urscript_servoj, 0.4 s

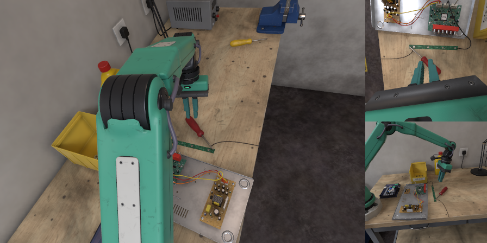R joints -13 40 76 80 -2, 486 110 124, -27 -6 -96, -25 97 1, 13. Camera 92 -101 658, 52 34 -78, 35 -92 -16
servoj([-0.2220, 0.7036, 1.3280, 1.3926, -0.0322])
rq_move(226)

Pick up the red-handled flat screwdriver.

servoj([-0.2011, 0.6305, 1.5747, 0.9913, -0.5650])
rq_move(133)
